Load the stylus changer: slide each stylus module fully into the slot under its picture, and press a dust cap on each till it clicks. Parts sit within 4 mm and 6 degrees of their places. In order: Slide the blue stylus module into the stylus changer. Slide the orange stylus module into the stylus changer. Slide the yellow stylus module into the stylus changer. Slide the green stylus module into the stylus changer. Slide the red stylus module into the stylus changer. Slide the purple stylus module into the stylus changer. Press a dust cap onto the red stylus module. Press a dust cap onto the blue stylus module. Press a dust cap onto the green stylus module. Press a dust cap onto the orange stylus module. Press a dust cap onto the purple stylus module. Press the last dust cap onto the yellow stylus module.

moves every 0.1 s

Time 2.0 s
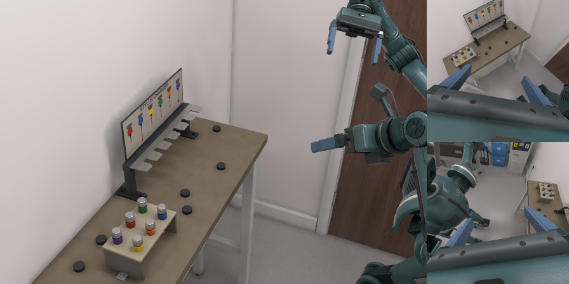C536 R597641539478561424403478511110e653667597 L569648449453564561588529537110e604667364

hold
R500498500 L500498500
R500492500e500492500 L500492500e500492500
R500484500e500484500 L500484500e499484500
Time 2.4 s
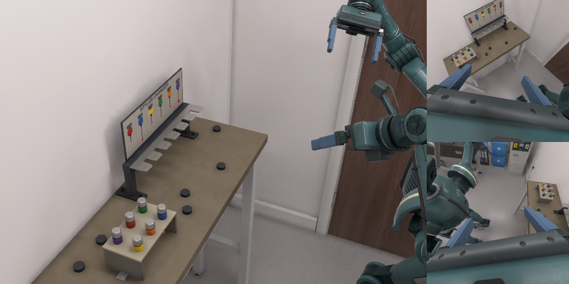C536 R597638539478561424403478511110e653666596 L569646449453564561588529537110e604665364

R500477500e500478500 L500477500e501477500
R500473500e499475498 L500473500e503473501
R500475500e499476499 L500475500e502476501
R500478500e500478500 L500478500e500478500
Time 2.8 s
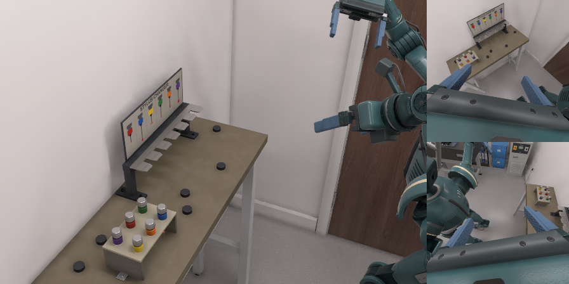C536 R597629539478561424403478511110e653655596 L569636449453564561588529537110e605655365

R500479500e500479500 L500479500e500479500
R500479500e500479500 L500479500e500479500
R500479500e500479500 L500479500e500479500
R500479500e500479500 L500479500e500479500
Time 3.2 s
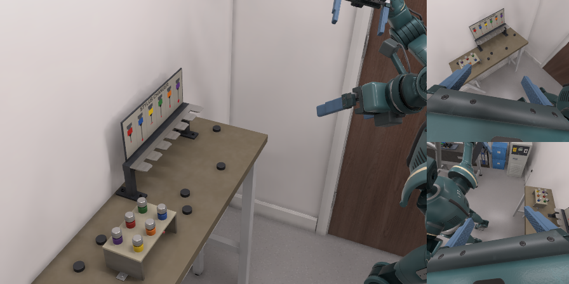C536 R597619539478561424403478511110e653646596 L569626449453564561588529537110e605646365

R500483500e501482502 L500483500e498482499
R500489500e502487503 L500489500e496489499
hold
hold
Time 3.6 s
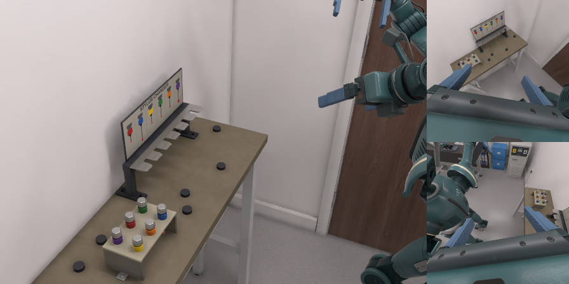C536 R597615539478561424403478511110e653641597 L569622449453564561588529537110e603641364

hold
hold
hold
R500500500 L500500500 B502499502
B509496508
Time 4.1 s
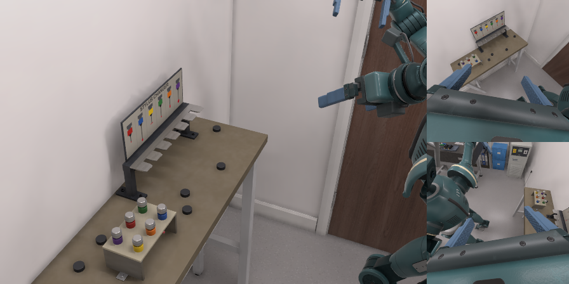C536 R597615539478561424403478510110e653641597 L569622449453564560588529538110e604641364

B520491518
B532485529
B543481538
B551478545
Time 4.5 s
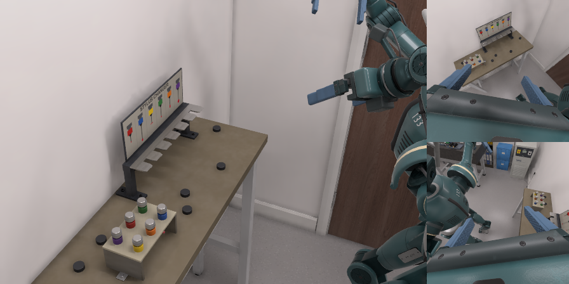C536 R582615546485561422402478502110e636641606 L563622453447564556584529546110e605641371

B556476550
B559475553
B561475554
B559476552
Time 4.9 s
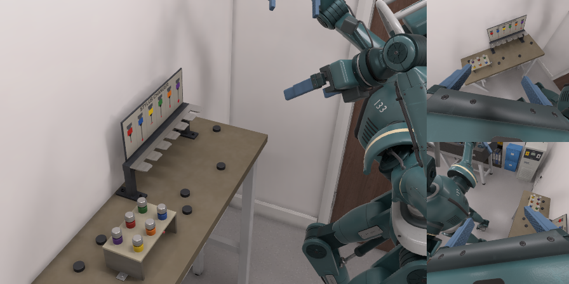C536 R555615553498561421403478486110e600641621 L550622459439564547576529558110e605641384

B555477549
B548479543
B540483536
B530487527
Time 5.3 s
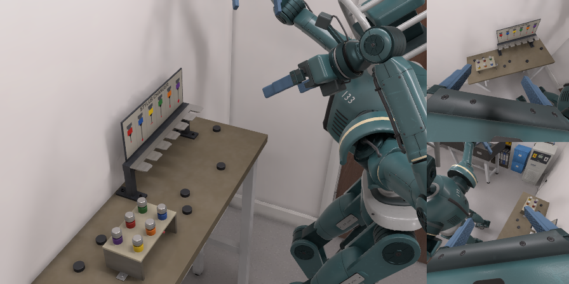C536 R533615556508561421406478475110e567641629 L540622462434564539568529567110e604641395

B519491518
hold
hold
hold
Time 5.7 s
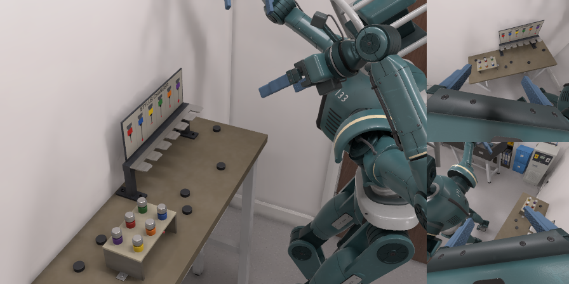C536 R530615556509561421406478472110e560641631 L539622462433564538567529569110e604641397

hold
hold
hold
hold
hold
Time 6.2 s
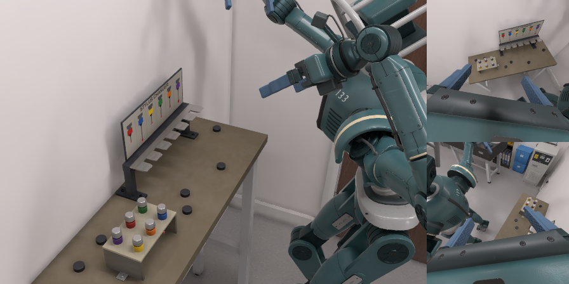C536 R530615556509561421406478473110e560641631 L539622462433564538567529569110e604641397

hold
L492511502501500499460
L483524504502500499460
L474536505503500498460
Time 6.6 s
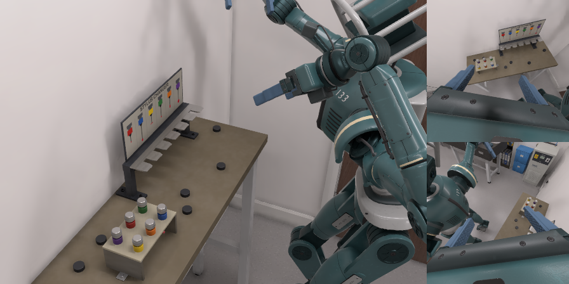C536 R530615556509561421406478473110e560641631 L534629463434564539567527569093e601644396

L470542505503500498460
L468546506503500497460
L468546507504500497464
L468546507504500497500
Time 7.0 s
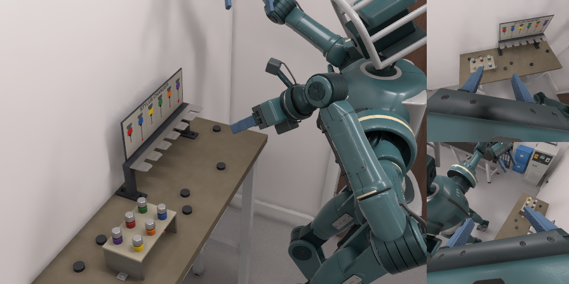C536 R530615556509561421406478473110e560641631 L523646466436565542568521570062e587659394

L468546507503500498500e461553508
L468546507503499498500e472550510
L468546506503499497500
L468545506504499497500
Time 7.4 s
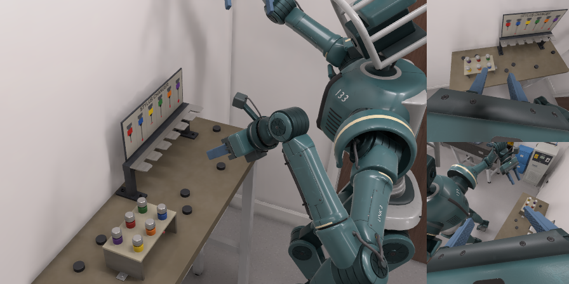C536 R530615556509561421406478473110e560641631 L509665469439564546569515571044e574680398

L468546506504500498500
L468546506503500498500
L468546506503500498500
L468545506503500498500
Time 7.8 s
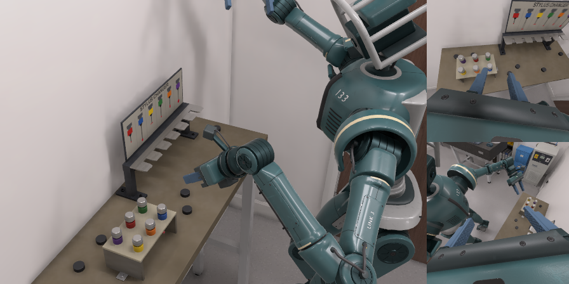C536 R530615556509561421406478473110e560641631 L494687472441564550569508572044e572692402

L468545506503499498500
L468545505503499498500
L469544505504500497500
L475536504503500498500
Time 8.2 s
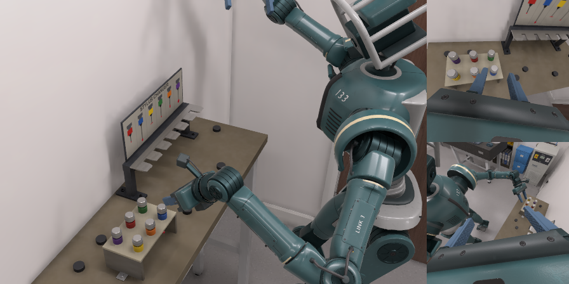C536 R530615556509561421406478473110e560641631 L482704475444563553570502572044e569702408

L482525503502500499500
L490512501
hold
hold
hold
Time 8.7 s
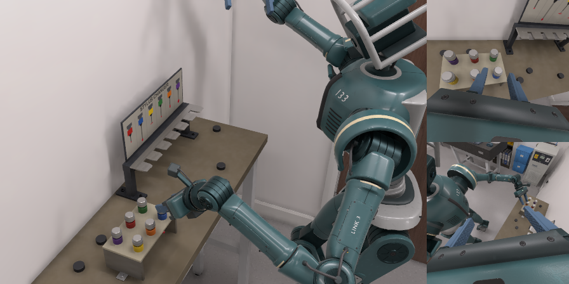C536 R530615556509561421406478473110e560641631 L477710476444563554570500572044e567706411

hold
L497508505
L493515509
L492517511
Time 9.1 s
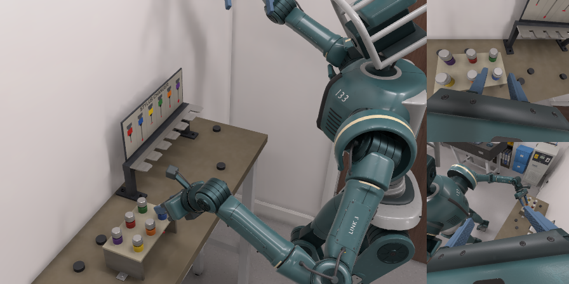C536 R530615556509561421406478473110e560641631 L476713478444563554570500572044e566707413

L492513509
L493511508
L493508507
L496505504
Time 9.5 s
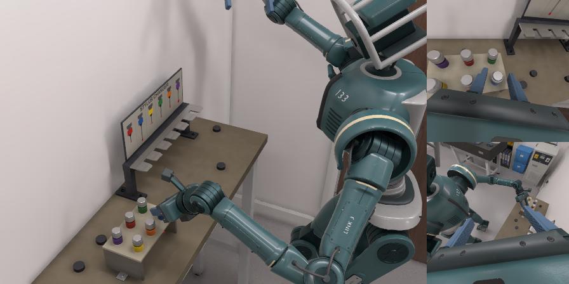C536 R530615556509561421406478473110e560641631 L472718481444563554570500572044e564710416

hold
L500501500
L500500500500500500460
L500500500500500500460
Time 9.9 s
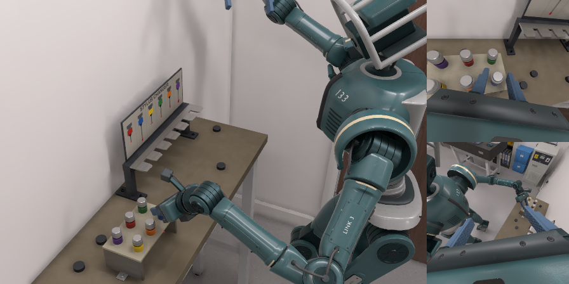C536 R530615556509561421406478473110e560641631 L472719481444563554570500572034e564710416

L500500500500500500462
L500500500
hold
hold
L500498500
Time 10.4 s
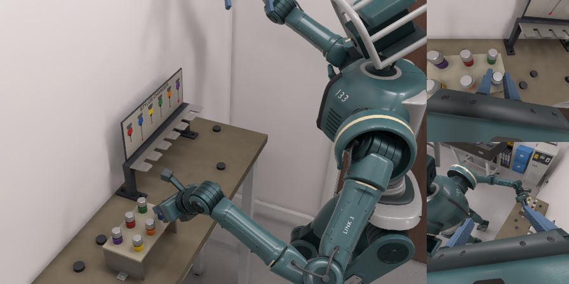C536 R530615556509561421406478473110e560641631 L472719481444563554570500572024e564710416

L500488500e496499502
L500476500
L500467500
L500465501
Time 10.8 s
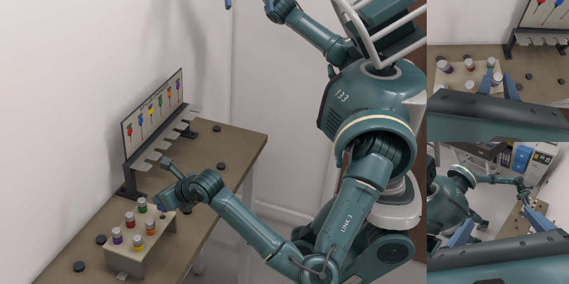C536 R530615556509561421406478473110e560641631 L472708481444563554569500572024e561708417

L500464505
L501468513
L502484529
L503503545
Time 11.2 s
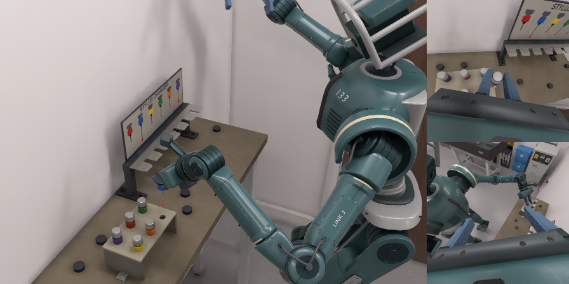C536 R530615556509561421406478473110e560641631 L473699490444563554570500572024e553704420

L504514552
L504516553
L505516552e486516534
L505517552
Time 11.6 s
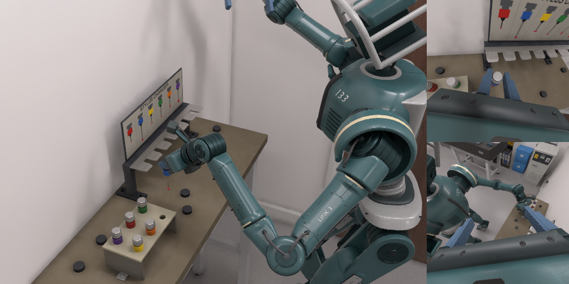C536 R530615556509561421406478473110e560641631 L474705513444563554570500572024e547710432

L504517552500501500500
L504515550
L504512540
L503509528
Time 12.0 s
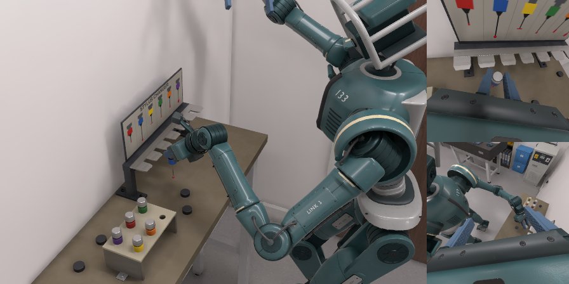C536 R530615556509561421406478473110e560641631 L476711532445563554570500571024e542715446

L502504514
L501501505
hold
hold
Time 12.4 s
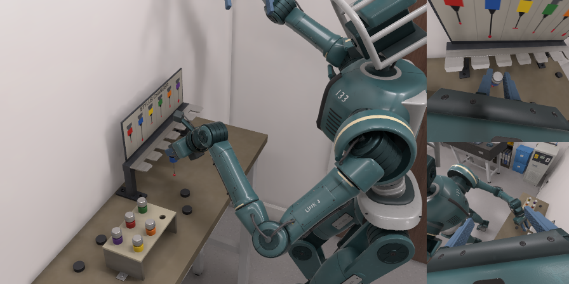C536 R530615556509561421406478473110e560641631 L476712534445563554570500571024e542715449

L494499501
L488499503
L487499505
L488500506
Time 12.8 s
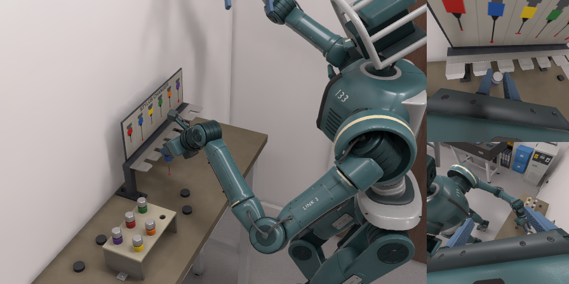C536 R530615556509561421406478473110e560641631 L472712535445563554570500571024e540714451

L488500506
L488500505
L489500505
L489499505
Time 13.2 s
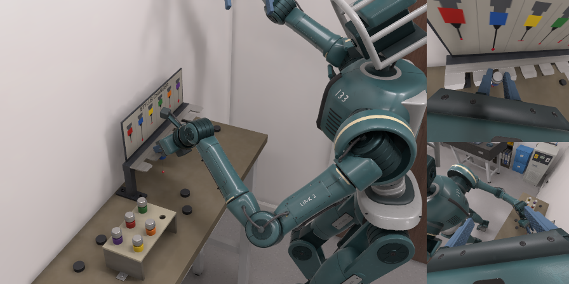C536 R530615556509561421406478473110e560641631 L467712538445563554570500571024e538712455

L489500504
L490500504
L493500503
hold
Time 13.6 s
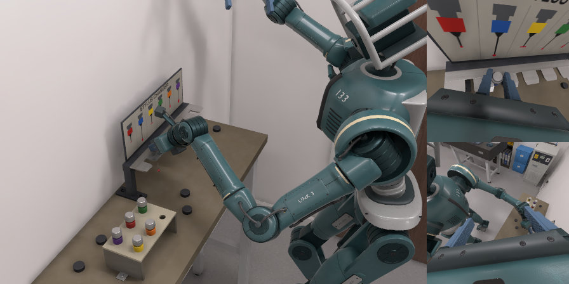C536 R530615556509561421406478473110e560641631 L464712539445563554570500571024e536711457

hold
hold
L500500500500500500500
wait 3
L499501500500500500514
hold
